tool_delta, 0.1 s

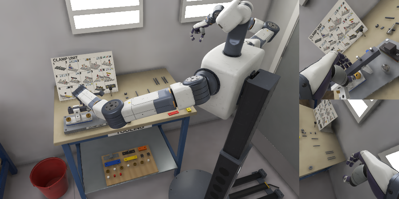R 331 630 1426, 0 100 1, -85 0 53, 36, tips 15 21 124, 24 72 125, 6 72 125, -10 40 66, -22 39 59. L -360 894 1015, -6 100 4, 22 5 -98, 32, tips 15 -22 125, 22 -70 126, 4 -69 125, -12 -70 121, -27 -71 109. Base. Camera 1015, 1 63 77, 100 -2 0

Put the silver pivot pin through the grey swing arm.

R500500500500500500501t500499500m500500500l500500500 L500500499500500500499t500498500i499500500m500500500r500500500l500499500 B500500500
